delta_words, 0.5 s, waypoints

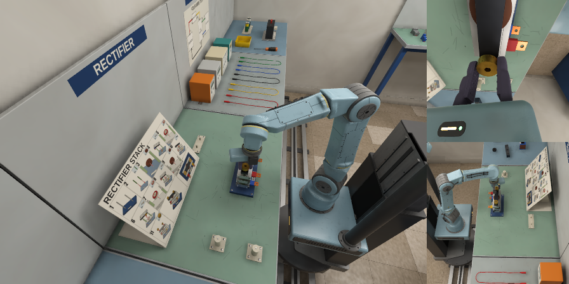R 119 651 490, 0 100 0, 100 0 7, 28. Base. Camera 1684, -2 73 69, 100 3 0

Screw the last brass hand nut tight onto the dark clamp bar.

R left 6 near 12 cw 54 close 28 B500500500
